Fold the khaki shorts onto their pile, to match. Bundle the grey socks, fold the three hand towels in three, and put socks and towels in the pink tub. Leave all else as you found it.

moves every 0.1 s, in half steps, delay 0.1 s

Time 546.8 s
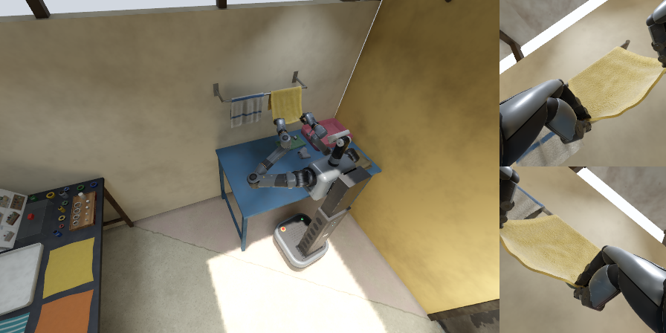C549 R615756604460553575475415547000t516529622i523543622m506541621r487547621e694823565 L568756587482553583511585448000t516469622i523457622m506457622r487453621e524790473

R500476500e502474499 L500476500e499470498
R502462499e500462500 L502464499e499462498
R501452497e495456503 L502454499e499458503
R501446497e492452505 L502446499e499452503
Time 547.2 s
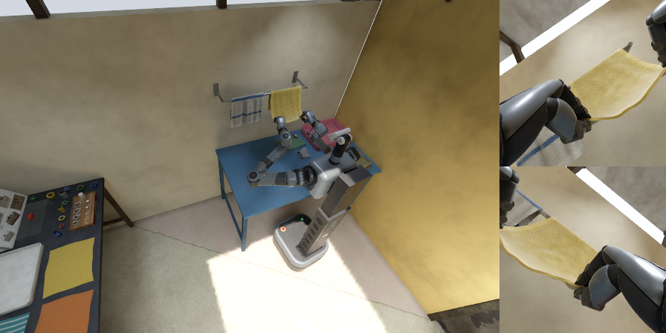C549 R614751604460553575475415547000t516529622i523543622m506541621r487547621e694818565 L568751587482553583511585448000t516469622i523457622m506457622r487453621e524785473

R500452500e495454503 L499450498e498452501
R501458502e498458501 L499456498e500456500
R500462500e502462499 L500462500e500462500
R500460500e500460500 L500460500e500460500
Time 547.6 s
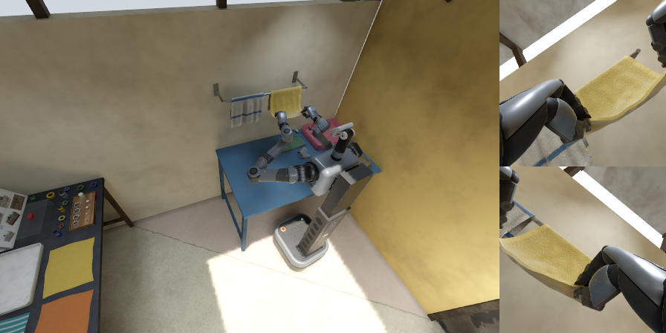C549 R614740604460553575475415547000t516529622i523543622m506541621r487547621e692808566 L568741587482553583511585448000t516469622i523457622m506457622r487453621e524775474

R500460500e500460500 L500460500e500460500
R500460500e502460499 L500460500e500462500
R502462499e503460498 L500462500e500460500
R502460499e502460499 L500460500e500460500
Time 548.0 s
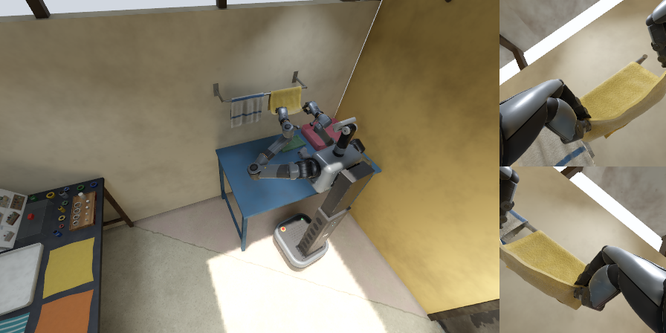C549 R614731604460553575475415547000t516529622i523543622m506541621r487547621e692799566 L568732587482553583511585448000t516469622i523457622m506457622r487453621e524766474

R500458500e498460501 L502458499e500460500
R500464500e502462499 L502464499e502462499
R500476500e511468491 L500474500e501468494
R500488500e509482492 Le501482494
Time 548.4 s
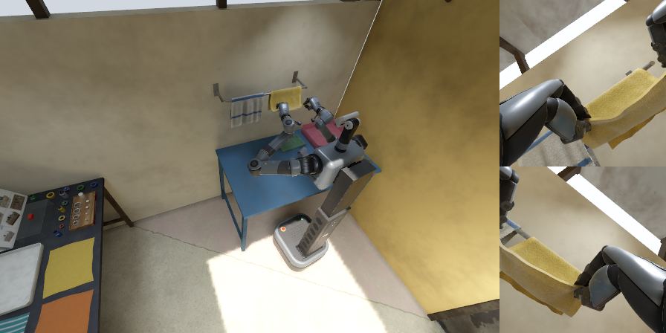C549 R615723604460553575475415547000t516529622i523543622m506541621r487547621e693790566 L568723587482553583511585448000t516469622i523457622m506457622r487453621e524757474

L500498500
hold
hold
R500498500
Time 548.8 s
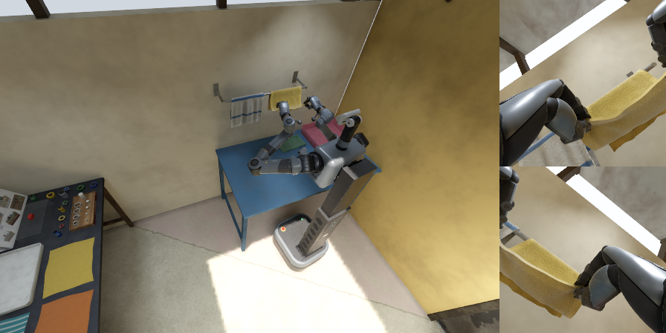C549 R615722604460553575475415547000t516529622i523543622m506541621r487547621e694788565 L568722587482553583511585448000t516469622i523457622m506457622r487453621e524755473

hold
B495500500
B483500500
B468500500
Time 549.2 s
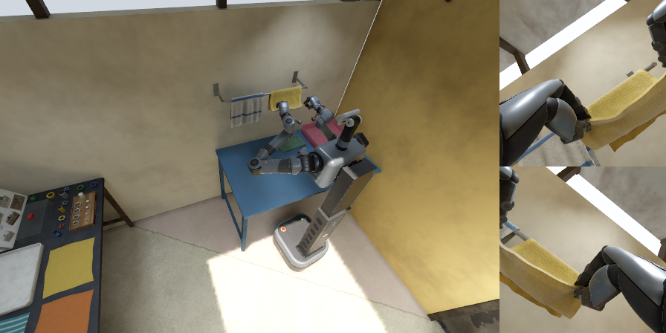C549 R615722604460553575475415547000t516529622i523543622m506541621r487547621e694788564 L568722587482553583511585448000t516469622i523457622m506457622r487453621e524755473

B455500501
B448500501
B448500501
B455500500
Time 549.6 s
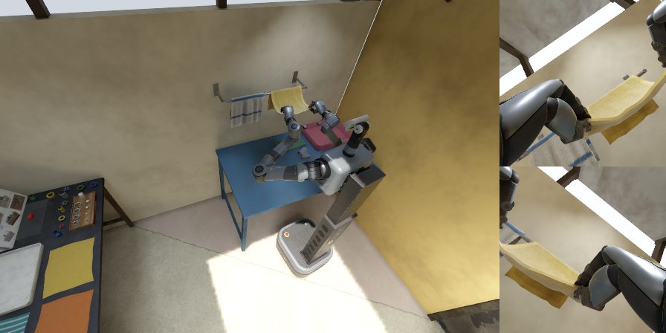C549 R623722588460553575475415547000t516530622i523543622m506541621r487547621e703788549 L577722571482553583511585448000t516469622i523457622m506457622r487453621e533755457

B467500500
B483500500
hold
hold
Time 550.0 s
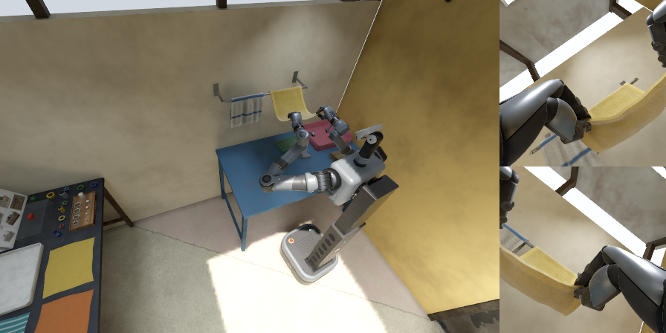C549 R631721573460552575475415546000t516530622i523543622m506541621r487547621e710788536 L585721556482552583511585449000t516469622i523457622m506457622r487453621e540755443

hold
hold
hold
hold
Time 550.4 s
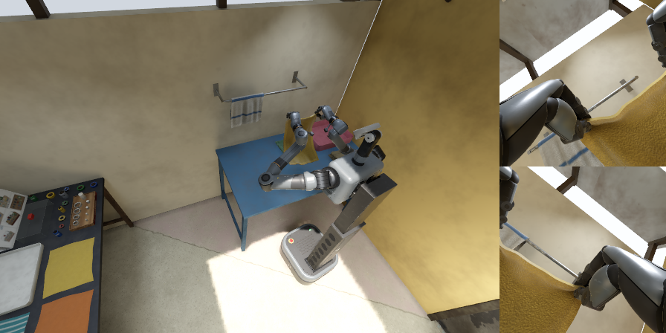C549 R630722575460553575475415547000t516530622i523543622m506541621r487547621e710788536 L583722558482553583512585448000t516469622i523457622m506457622r487453621e540755444

hold
hold
R498502504 L498502504
hold
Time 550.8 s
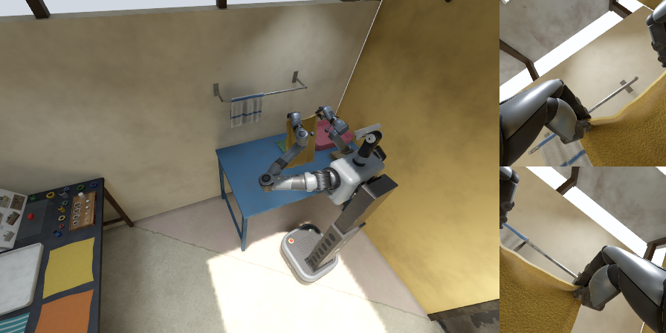C549 R630721575460553575475415547000t516530622i523543622m506541621r487547621e710788536 L584722557482553583512585448000t516469622i523457622m506457622r487453621e540755444

hold
hold
hold
hold
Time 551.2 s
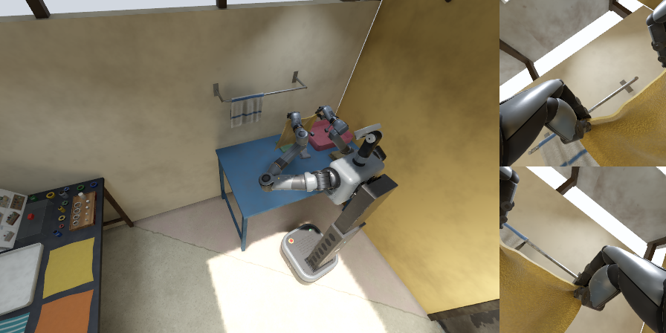C549 R630721575460553575475415547000t516530622i523543622m506541621r487547621e710788536 L584722557482553583511585448000t516469622i523457622m506457622r487453621e540755444

R500500500
hold
hold
hold
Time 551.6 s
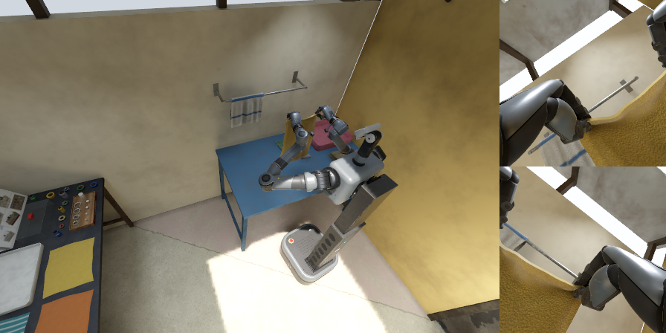C549 R630722575460553575475415547000t516530622i523543622m506541621r487547621e710788536 L584722558482553583512585448000t516469622i523457622m506457622r487453621e540755444

hold
hold
hold
hold
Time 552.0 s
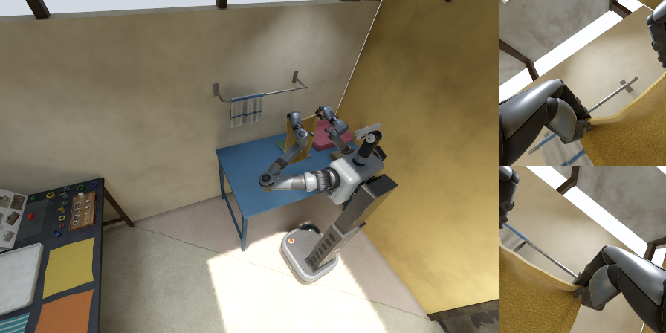C549 R630722575460553575475415547000t516530622i523543622m506541621r487547621e710788536 L584722557482553583512585448000t516469622i523457622m506457622r487453621e540755444

hold
hold
hold
hold
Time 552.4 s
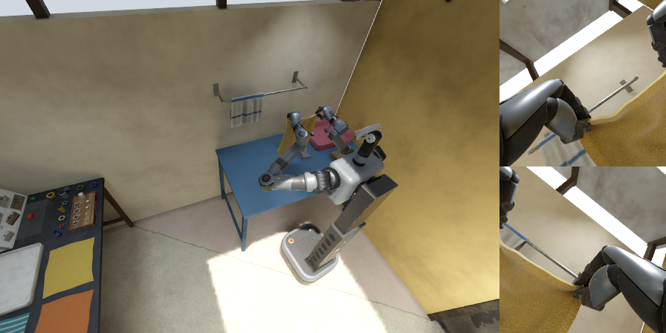C549 R630721575460553575475415547000t516530622i523543622m506541621r487547621e710788536 L584722557482553583512585448000t516469622i523457622m506457622r487453621e540755444

hold
hold
hold
hold
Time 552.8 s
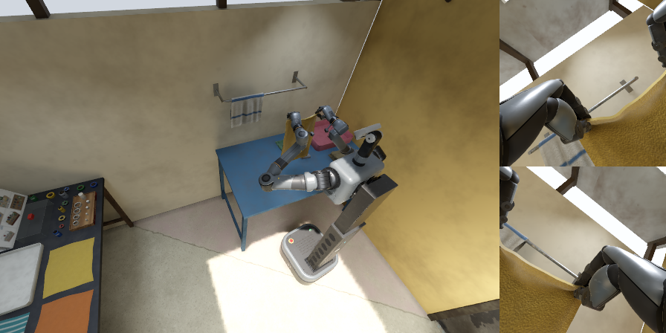C549 R630721575460553575475415547000t516530622i523543622m506541621r487547621e710788536 L584722557482553583512585448000t516469622i523457622m506457622r487453621e540755444

hold
hold
hold
hold
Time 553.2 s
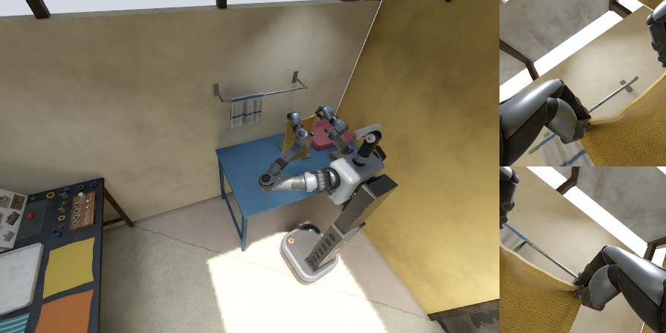C549 R630721575460553575475415547000t516530622i523543622m506541621r487547621e710788536 L584722557482553583512585448000t516469622i523457622m506457622r487453621e540755444

hold
hold
hold
hold
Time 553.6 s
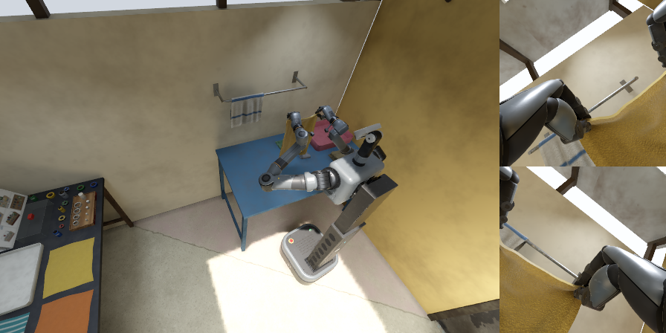C549 R630721575460553575475415547000t516530622i523543622m506541621r487547621e710788536 L584722557482553583512585448000t516469622i523457622m506457622r487453621e540755444

hold
hold
hold
hold
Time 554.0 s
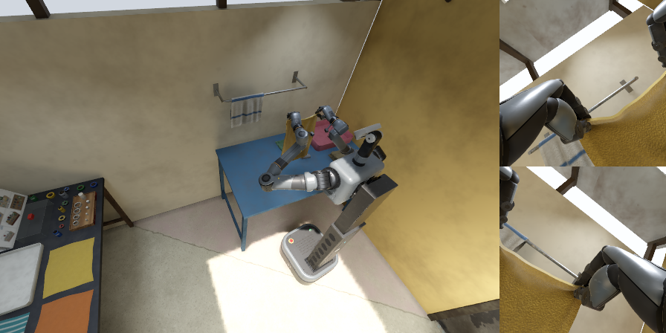C549 R630721575460553575475415547000t516530622i523543622m506541621r487547621e710788536 L584722557482553583512585448000t516469622i523457622m506457622r487453621e540755444

hold
hold
hold
hold
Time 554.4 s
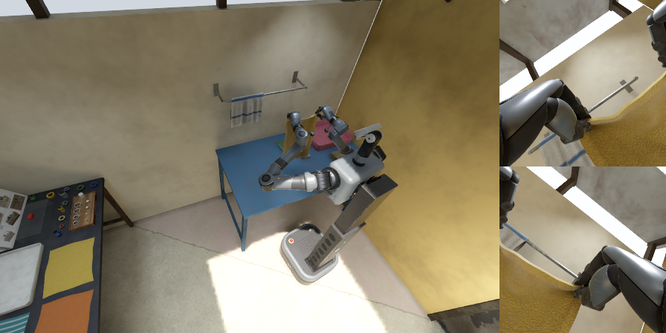C549 R630721575460553575475415547000t516530622i523543622m506541621r487547621e710788536 L584722557482553583512585448000t516469622i523457622m506457622r487453621e540755444

hold
hold
hold
hold
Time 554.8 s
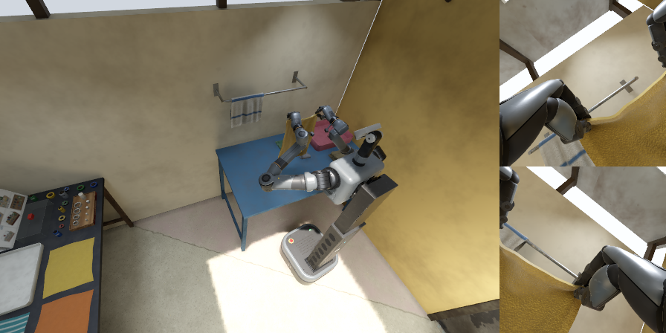C549 R630721575460553575475415547000t516530622i523543622m506541621r487547621e710788536 L584722557482553583512585448000t516469622i523457622m506457622r487453621e540755444

hold
hold
hold
hold
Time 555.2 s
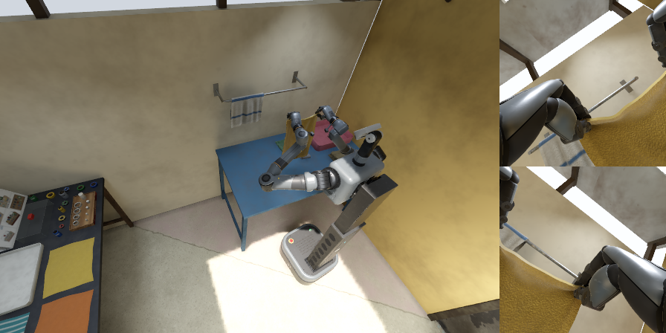C549 R630721575460553575475415547000t516530622i523543622m506541621r487547621e710788536 L584722557482553583512585448000t516469622i523457622m506457622r487453621e540755444

hold
hold
hold
hold
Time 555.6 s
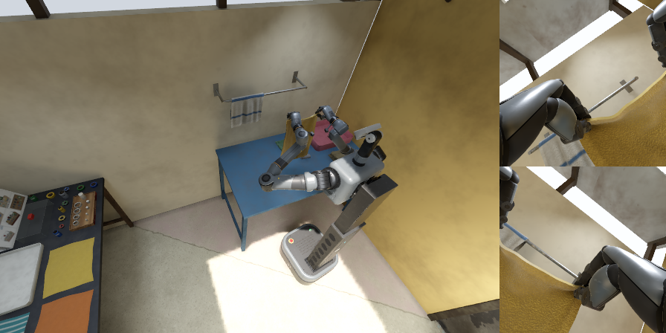C549 R630721575460553575475415547000t516530622i523543622m506541621r487547621e710788536 L584722557482553583512585448000t516469622i523457622m506457622r487453621e540755444

hold
hold
hold
hold
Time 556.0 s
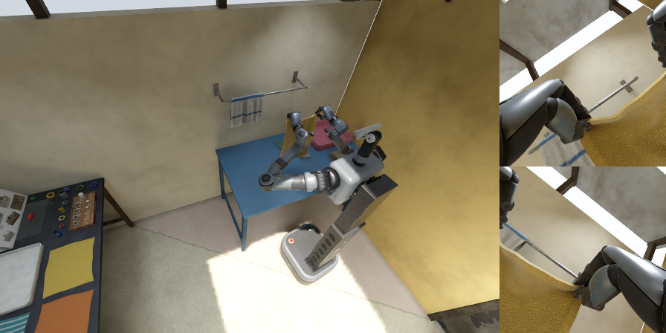C549 R630721575460553575475415547000t516530622i523543622m506541621r487547621e710788536 L584722557482553583512585448000t516469622i523457622m506457622r487453621e540755444

hold
hold
hold
hold
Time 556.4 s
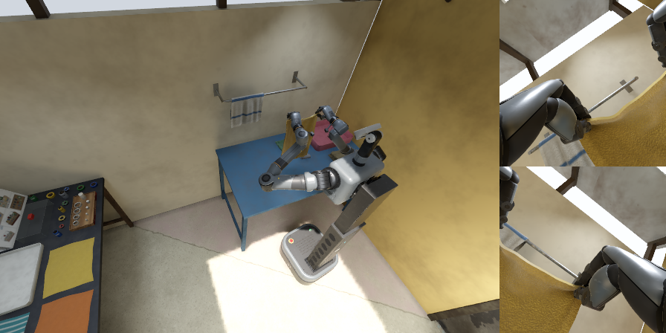C549 R630721575460553575475415547000t516530622i523543622m506541621r487547621e710788536 L584722557482553583512585448000t516469622i523457622m506457622r487453621e540755444

hold
hold
hold
hold
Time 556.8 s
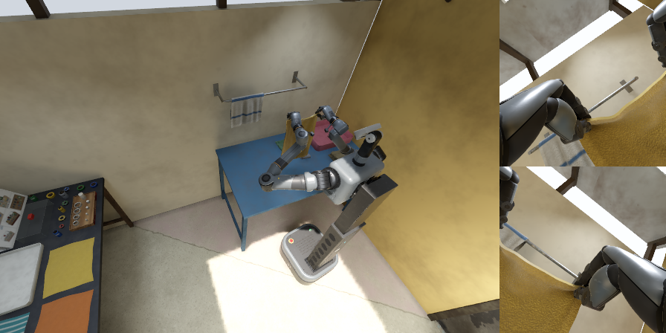C549 R630721575460553575475415547000t516530622i523543622m506541621r487547621e710788536 L584722557482553583512585448000t516469622i523457622m506457622r487453621e540755444

hold
hold
hold
hold
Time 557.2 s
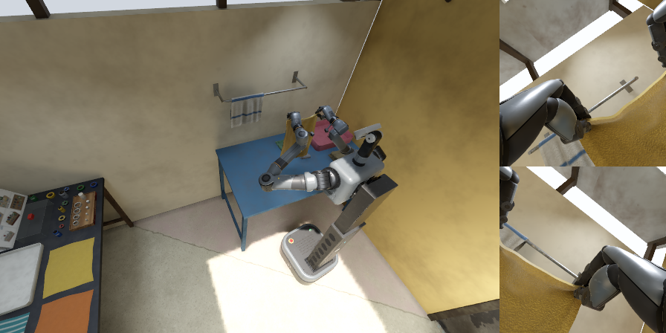C549 R630721575460553575475415547000t516530622i523543622m506541621r487547621e710788536 L584722557482553583512585448000t516469622i523457622m506457622r487453621e540755444

hold
hold
hold
hold
